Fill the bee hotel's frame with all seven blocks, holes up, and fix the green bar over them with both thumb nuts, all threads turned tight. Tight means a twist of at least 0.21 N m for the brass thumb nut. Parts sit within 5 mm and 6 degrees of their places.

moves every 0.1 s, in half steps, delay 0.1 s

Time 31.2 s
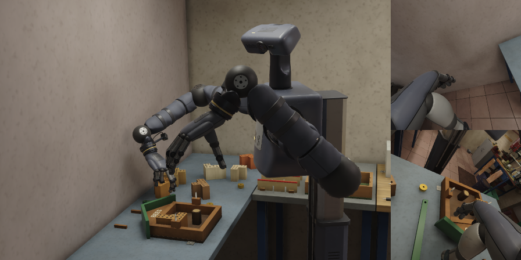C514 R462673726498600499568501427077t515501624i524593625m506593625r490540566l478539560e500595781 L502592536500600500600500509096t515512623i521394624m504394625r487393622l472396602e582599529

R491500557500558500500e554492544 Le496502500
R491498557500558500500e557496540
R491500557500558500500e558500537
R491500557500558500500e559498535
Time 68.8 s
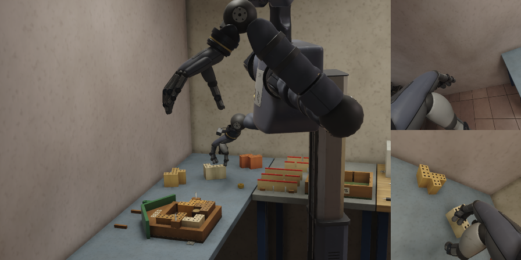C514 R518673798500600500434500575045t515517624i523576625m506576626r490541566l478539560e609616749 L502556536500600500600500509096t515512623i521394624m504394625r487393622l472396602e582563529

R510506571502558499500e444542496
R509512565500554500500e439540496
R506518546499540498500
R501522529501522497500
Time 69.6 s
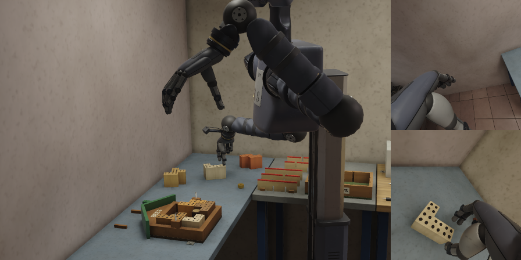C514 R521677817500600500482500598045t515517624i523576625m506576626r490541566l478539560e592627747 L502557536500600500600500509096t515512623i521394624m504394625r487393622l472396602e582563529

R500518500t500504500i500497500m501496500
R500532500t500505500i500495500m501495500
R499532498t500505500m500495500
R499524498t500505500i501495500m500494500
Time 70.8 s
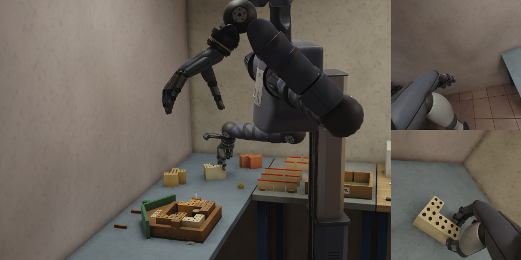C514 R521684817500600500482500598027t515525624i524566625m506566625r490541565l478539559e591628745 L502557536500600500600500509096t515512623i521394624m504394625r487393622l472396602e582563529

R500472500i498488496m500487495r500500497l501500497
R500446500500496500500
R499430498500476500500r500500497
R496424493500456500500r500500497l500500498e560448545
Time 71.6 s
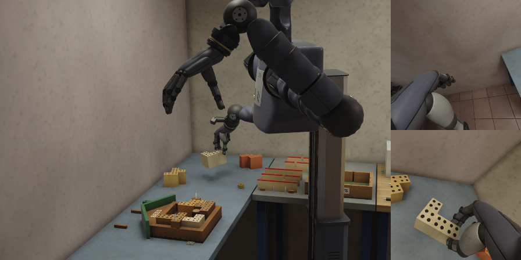C514 R520663814500600500446500584026t515525624i523566625m507566625r490540558l479539553e605615756 L502556536500600500600500508096t515512623i521394624m504394625r487393622l472396602e582563529

R474472441496440502500i499489497r499501499l500501499e524462519
R474484437496442502500e509488504
R474492437499442503500e502496504
R473498435498440501500r500502499l500501499e496502505
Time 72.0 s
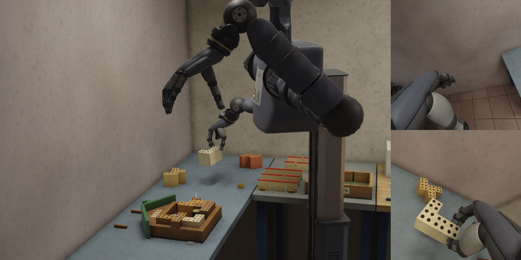C514 R515657802500600499415500553026t515525624i523566625m507566625r490542557l479540552e610606761 L502557536500600500600500509096t515512623i521394624m504394625r487393622l472396602e582563529

R473498435498440501500e491494518
R471500436498442501500e487494523
R473500435498442501500e479500525
R471498436496440502500e475496534
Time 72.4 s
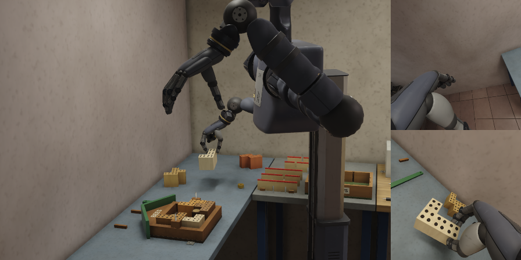C514 R509657787500600498401500511026t515525624i524566625m507566625r490543556l478541551e609605764 L502556536500600500600500509096t515512623i521394624m504394625r487393622l472396602e582563529

R473500435497440499500
R474500437497440499500
R474500437497440499500
R473498435497442499500
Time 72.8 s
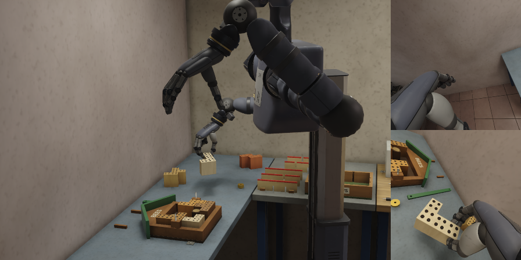C514 R503657773501600497406500466026t515525624i524566625m507566625r490543556l478541551e602603773 L502556536500600500600500509096t515512623i521394624m504394625r487393622l472396602e582563529

R473498435497442499500
R473500435497442499500
R473500435497442499500
R472498433497442499500
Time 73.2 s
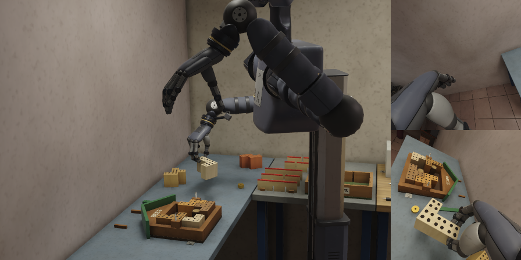C514 R497657759503600497429500429026t515525624i524566625m507566625r490543556l478541551e589601783 L502556536500600500600500509096t515512623i521394624m504394625r487393622l472396602e582563529

R472498433499440498500
R473498435499440498500
R473498435499442498500e402514506
R473498435497442499500
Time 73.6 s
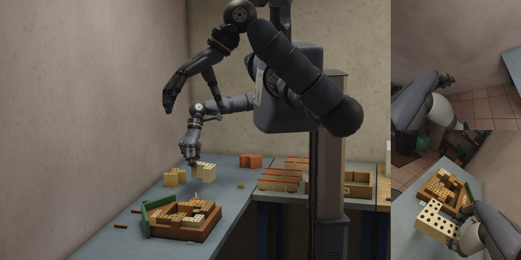C514 R492657745505600499467501406026t515525624i524566625m507566625r490543556l478541551e569600791 L502556536500600500600500509096t515512623i521394624m504394625r487393622l472396602e582563529

R472498433498442501500
R472498433500442500500
R472498433499442498500
R472498433499442498500
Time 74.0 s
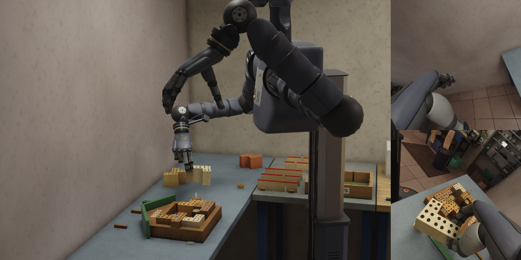C514 R486657731506600501511501401026t515525624i524566625m507566625r490543556l478541551e548607787 L502556536500600500600500509096t515512623i521394624m504394625r487393622l472396602e582563529

R472498433499442498500
R472498433500442500500
R472498433500440500500e407510434
R474498433502440499500e403490440
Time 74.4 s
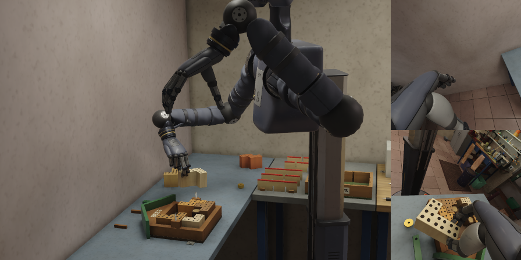C514 R480657717506600504552500415026t515525624i524566625m507566625r490543556l478541551e527613774 L502556536500600500600500509096t515512623i521394624m504394625r487393622l472396602e582563529

R474502433502442499500e401472445
R475508434502442499500e407464443
R476514441499444498500e416464438
R479522448500450500500e431470437
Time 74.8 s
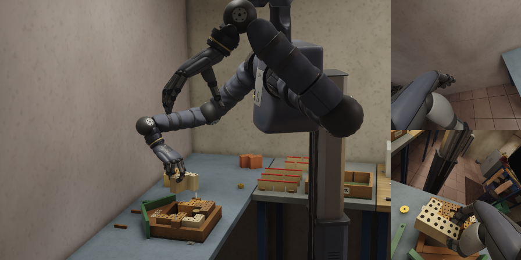C514 R474658702504600507584500446026t515525624i524566625m507566625r490543556l478541551e507609761 L502557536500600500600500509096t515512623i521394624m504394625r487393622l472396602e582563529

R486528464500468500500e461486451
R492530481500484500500e485500467
R499518494
R502506499
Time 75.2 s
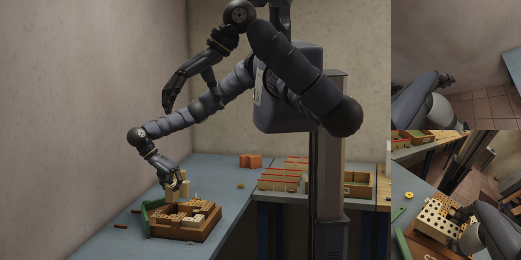C514 R470664694503600508595500469026t515525624i524566625m507566625r490543556l478541551e497605750 L502557536500600500600500509096t515512623i521394624m504394625r487393622l472396602e582563529

hold
hold
R499502498505500497500
R500508496511500494500
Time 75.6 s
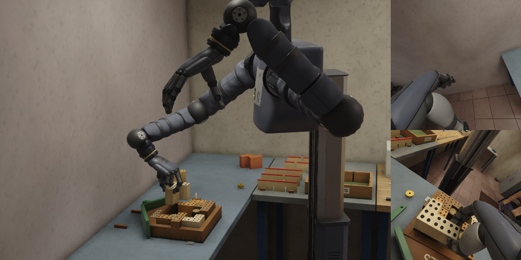C514 R471665694503600508595500470026t515525624i524566625m507566625r490543556l478541551e497606749 L502556536500600500600500508096t515512623i521394624m504394625r487393622l472396602e582563529

R500518496
R501524497
R504526495
R505524493
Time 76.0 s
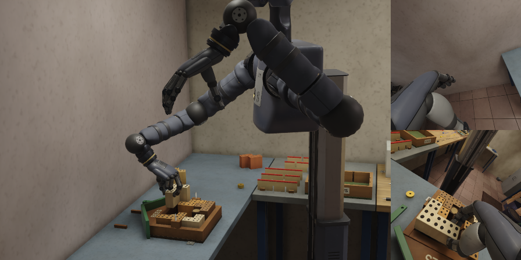C514 R470668693505599512595499470026t515525624i524566625m507566625r490543556l478541551e496607746 L502557536500600500600500509096t515512623i521394624m504394625r487393622l472396602e582563529

R503524494
R501526497
R501530502
R500532504
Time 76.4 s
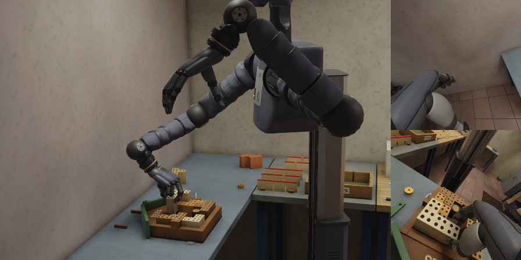C514 R471674692505599512595499470026t515525624i524566625m507566625r490543556l478541551e497608743 L502556536500600500600500509096t515512623i521394624m504394625r487393622l472396602e582563529

R499530503
R499524503
R499514503
R500508500
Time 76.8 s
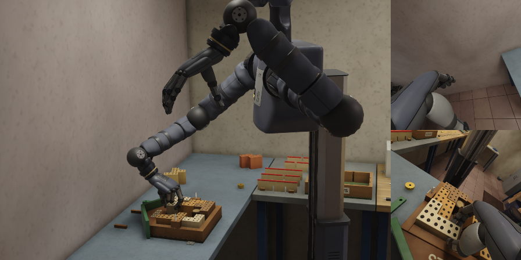C514 R471680693505599512595499470026t515525624i524566625m507566625r490543556l478541551e498610741 L502556536500600500600500509096t515512623i521394624m504394625r487393622l472396602e582563529

hold
hold
hold
R501500502t502513497i500494499m499494498
Rt501500500i500499500m500499500
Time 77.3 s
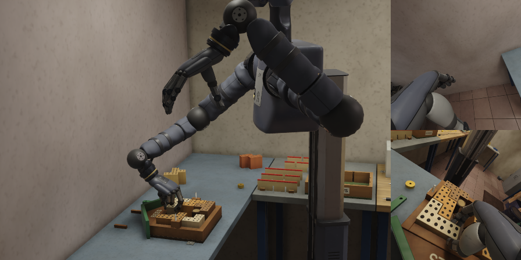C514 R471682693505599512595499470026t515525624i524566625m507566625r490543556l478541551e498610741 L502557536500600500600500509096t515512623i521394624m504394625r487393622l472396602e582563529

R500500500t500498500i500502500m500501500
R500496500t500498500i500503500m500503500
R499474503498504501500t500497500i500504500m500504500
R498454513496512502500t500493500i500508500m500509500r500499502l500499501
R496458547495522503500t500494500i500507500m500508500r500500504l501498505
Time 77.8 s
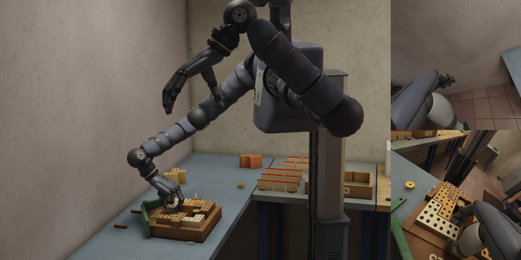C514 R471679693505599512595499469032t515522624i524569626m507569625r490543556l478541551e498610742 L502557536500600500600500509096t515512623i521394624m504394625r487393622l472396602e582563529

R495474581491532505500r500499504
R492488601489536506500t500499500i500502500r500498507
R490496607489536506500r500498505l500500502e546478591
R490500607491536505500r500500503l500500502
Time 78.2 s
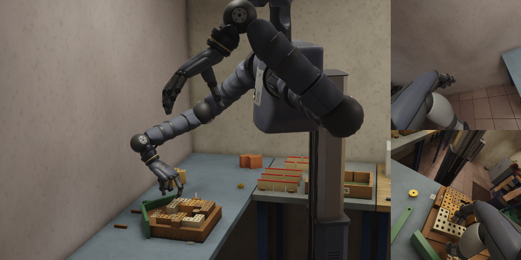C514 R470673707503600505586500450045t515517624i524576626m507577626r490542561l479539556e505607760 L502557536500600500600500508096t515512623i521394624m504394625r487393622l472396602e582563529

R491500604492536506500r500500502
R491500604493536508500l501500502
R492500606493536508500
R492500606493534508500r500499501l500500502
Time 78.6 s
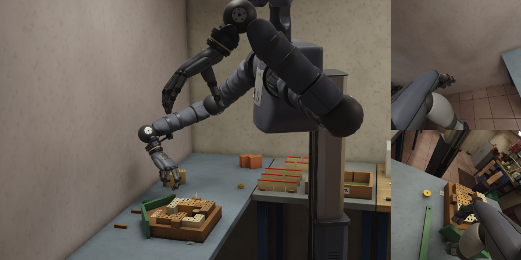C514 R467673730499600499570500428045t515517625i524576626m507577626r490541565l479539558e515602776 L502557536500600500600500508096t515512623i521394624m504394625r487393622l472396602e582563529

R491500604494534510500
R491502604494536510500l500500501
R493502603494536510500
R493500603497536511500e535474532
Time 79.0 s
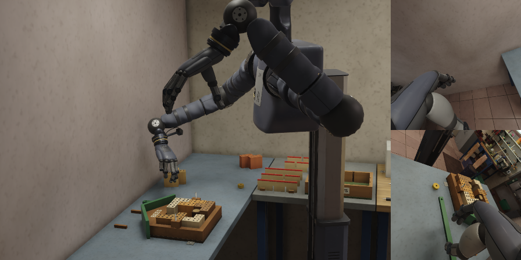C514 R465673753491599495548500412045t515517625i524576626m507577626r490540566l478539559e526597786 L502556536500600500600500509096t515512623i521394624m504394625r487393622l472396602e582563529

R493500603497536511500e530474527
R493500603497536511500
R492502601499536512500
R492504597501534511500
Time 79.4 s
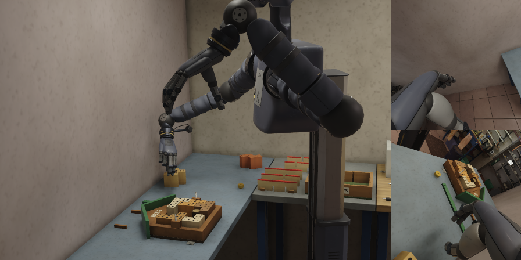C514 R463673775482598495523499403045t515517625i524576626m507577626r490540566l479539560e532593792 L502557536500600500600500509096t515512623i521394624m504394625r487393622l472396602e582563529

R494508587500530509500
R497518558499520507500
R498526526500512504500
R499518507
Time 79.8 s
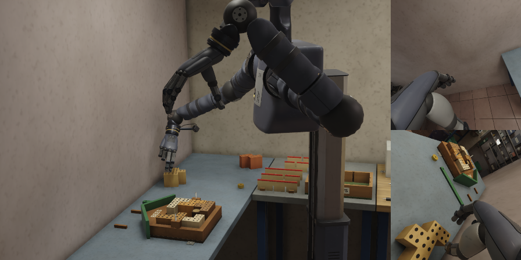C514 R461675793475597499501499400045t515517625i524576626m507577626r490540566l479539560e534593792 L502556536500600500600500509096t515512623i521394624m504394625r487393622l472396602e582563529

R499506503
hold
hold
R501516497t500505500i500495500m499495500
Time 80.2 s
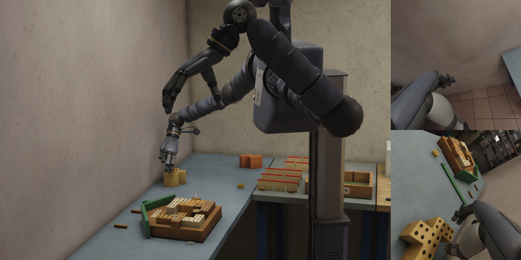C514 R461677794474597500499500400045t515517625i524576626m507577626r490540566l479539560e533595791 L502557536500600500600500509096t515512623i521394624m504394625r487393622l472396602e582563529

R499530498
R499530498t500505500i500494500m500495500
R500522500t500505500i500494500m500495500
R500512500t500505500i500494500m500495500
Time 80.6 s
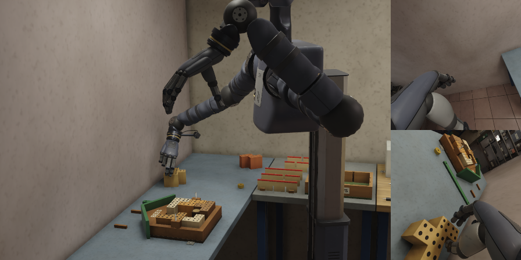C514 R461682794474597500499500400036t515521625i524571626m506572626r490540566l479539560e531598788 L502556536500600500600500509096t515512623i521394624m504394625r487393622l472396602e582563529

R500506500t500505500i500494500m500494500
Rt500502500i500500499m500494500
Ri500498499m500499499
Rt501512497i499494498m500496498r500500499l500500499
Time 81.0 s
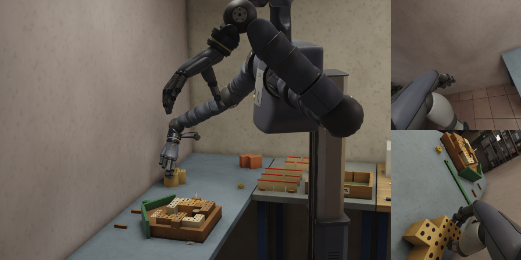C514 R461683794474597500499500400028t515523625i524567626m506567626r490540566l479539560e530599787 L502556536500600500600500509096t515512623i521394624m504394625r487393622l472396602e582563529

Rt502521494i498489498m500493496r500500497l501500497
Rt503526492i498487497m500489496
R500494500r500500497
R502472499t503525492i498487496m499489496r500500497l501501497
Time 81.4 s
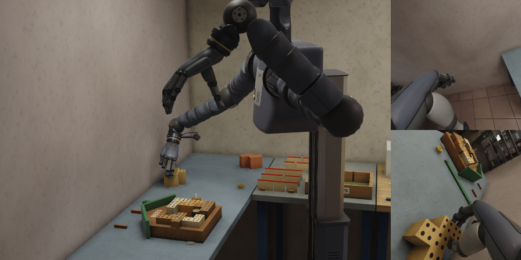C514 R461684794474597500499500400026t515525624i524566625m507566625r490540563l479539557e530599787 L502556536500600500600500509096t515512623i521394624m504394625r487393622l472396602e582563529

R502444499500504500500
R501416493500518500500r500500497e552432552
R505400479500536500500r500500497l500500498
R512406453499546498500
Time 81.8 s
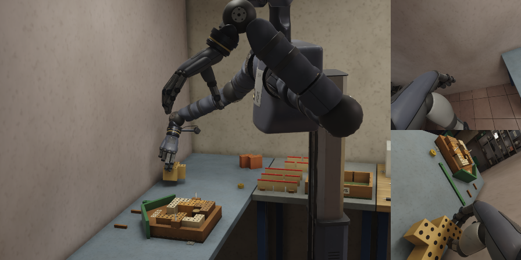C514 R461673794474597502494500400026t515526624i523566625m506566625r490540561l479540554e537591794 L501556536500600500600500509096t515512623i521394624m504394625r487393622l472396602e582563529

R516422424499548498500
R520452408499546498500r500501498l500501498
R520478404499544498500
R517494416497536499500
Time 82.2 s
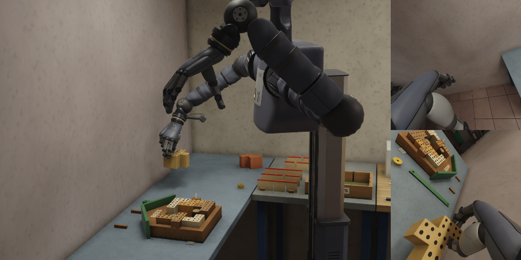C514 R464657780478597511460501408026t515526624i523566625m506566625r490540558l479540553e547566803 L502556536500600500600500508096t515512623i521394624m504394625r487393622l472396602e582563529

R511496440497526499500t502525492r499501499l500501499
R509498457497520499500
R509500461497518499500
R510500459497518499500i499487496r500502499
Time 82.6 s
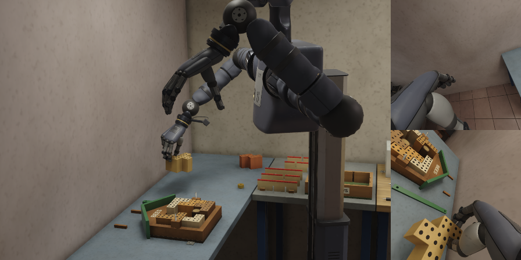C514 R468656766481597514442501419026t515526624i523566625m506566625r490541556l478541551e547560804 L502557536500600500600500509096t515512623i521394624m504394625r487393622l472396602e582563529

R509498457499518498500
R508498455499520498500
R509498452500522500500
R510498450500524500500
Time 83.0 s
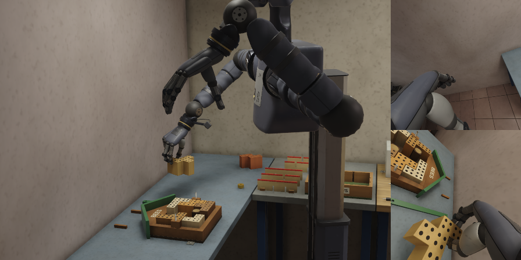C514 R470656757484597516431500427026t515526624i524566625m506566625r490543556l478541551e547562803 L502557536500600500600500509096t515512623i521394624m504394625r487393622l472396602e582563529

R510498450500524500500
R514498436498530501500e522584486
R520500413497540499500e528632467
R524500395499548498500e521666441
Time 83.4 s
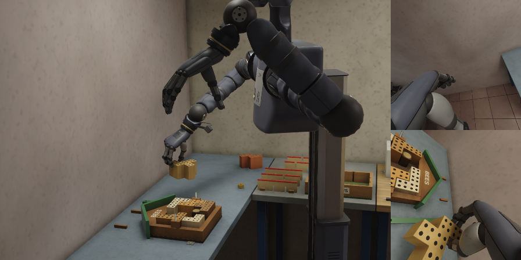C514 R472656745487598518419500442026t514526624i524566625m506566625r490543556l478541551e549574802 L502556536500600500600500509096t515512623i521394624m504394625r487393622l472396602e582563529

R523496389500550500500e507674410
R523498389499550498500e497666386
R523500389499550498500e489650366
R523500389499550498500e483628351
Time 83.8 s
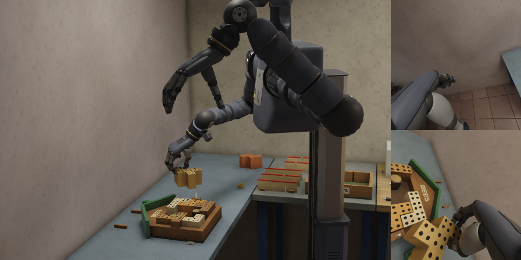C514 R478656723495598520403500475026t514526624i524566625m506566625r490543556l478541551e552610784 L502556536500600500600500508096t515512623i521394624m504394625r487393622l472396602e582563529

R526500389499550498500e481602343
R525508392497550499500e486578347
R523520398498548501500e493556357
R517530421500536500500e500534392
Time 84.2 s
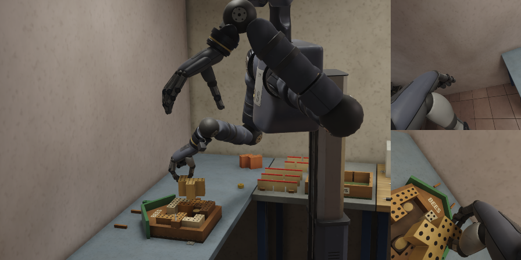C514 R483657699502598518401500513026t514526624i524566625m506566625r490543556l478541551e549633752 L502557536500600500600500509096t515512623i521394624m504394625r487393622l472396602e582563529

R512534453500520500500e506514443
R505528484
R502514499
R501502502
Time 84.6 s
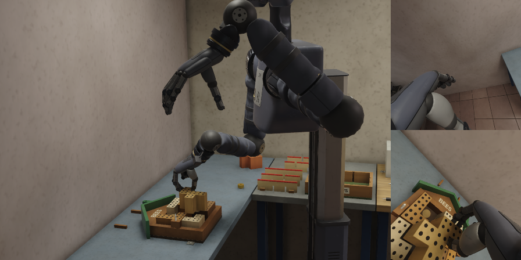C514 R486663687505598518405499530026t514526624i524566625m506566625r490543556l478541551e550637737 L502557536500600500600500509096t515512623i521394624m504394625r487393622l472396602e582563529

hold
hold
hold
R500500500
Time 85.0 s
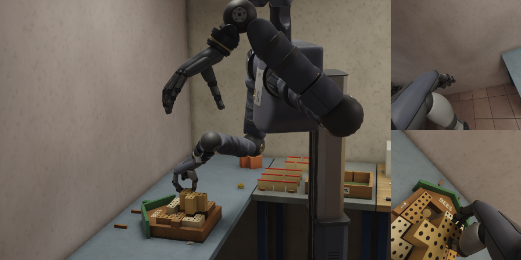C514 R486664687505598518405500530026t514526624i524566625m506566625r490543556l478541551e550637737 L502557536500600500600500509096t515512623i521394624m504394625r487393622l472396602e582563529

R498504501
R496508502
R497510499
R500510500
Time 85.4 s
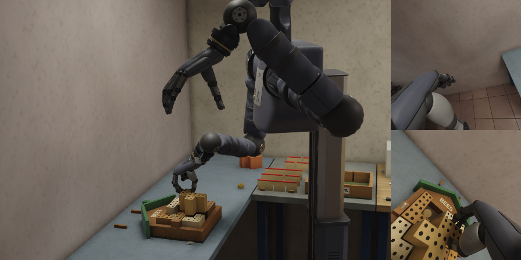C514 R485665687505598517405500530026t514526624i524566625m506566625r490543556l478541551e550637737 L502556536500600500600500509096t515512623i521394624m504394625r487393622l472396602e582563529

R500510500
R500510500
R500508500
R500508500
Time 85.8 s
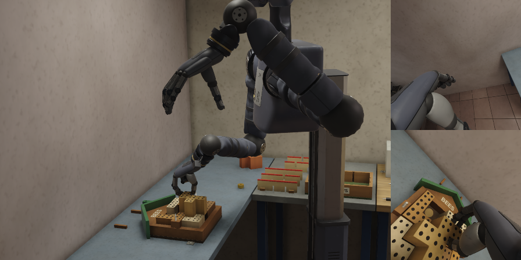C514 R485667687505598518405500530026t514526624i524566625m506566625r490543556l478541551e551637737 L502557536500600500600500509096t515512623i521394624m504394625r487393622l472396602e582563529

R500510500
R500510500
R498510501
R498510501
